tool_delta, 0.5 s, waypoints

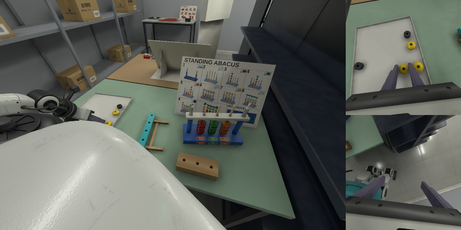R 366 205 -200, 0 100 0, 70 0 -72, 128. L -379 469 442, 12 87 49, 97 1 -25, 35. Base. Head 46 44. Camera 492, 0 69 72, 100 0 0

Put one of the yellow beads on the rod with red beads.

R500500500 L524522470500500500465 B500500500
